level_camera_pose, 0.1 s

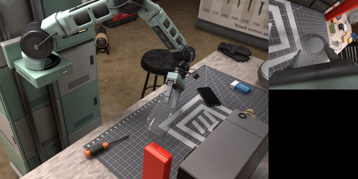R 166 681 834, -27 68 -68, -49 -71 -51, 74. Camera 819, 1 59 81, 100 -2 0
R542670458473568432451429449074

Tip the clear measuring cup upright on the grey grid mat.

R537668455475572435448433446074
